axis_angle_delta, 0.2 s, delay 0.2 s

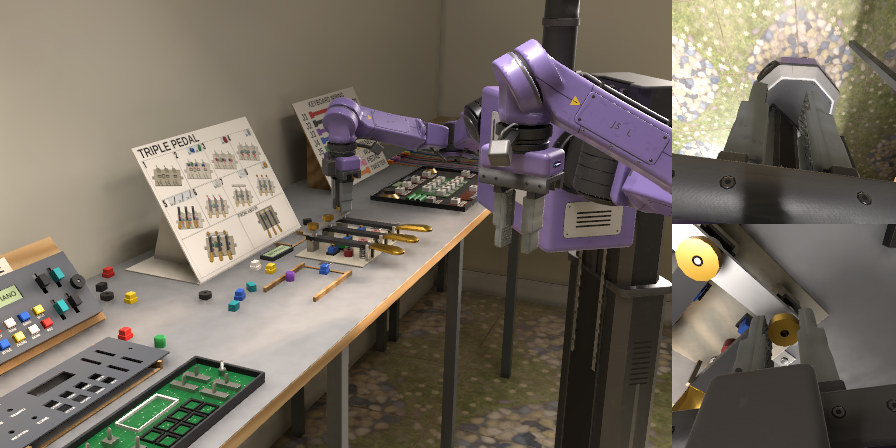R 358 -433 70, 0 0 -100, 31 -95 0, 25. L 308 441 265, 0 0 -100, 61 -79 0, 27. Base. Camera 736 1379 597, -19 -94 -30, -98 20 0

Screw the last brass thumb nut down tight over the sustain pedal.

right position: 0.0 0.0 -0.1; rotation: 0.00 0.00 1.00 18.1; gripper: 4.0
left position: 0.0 0.0 0.0
base: 0.0 0.0 0.0
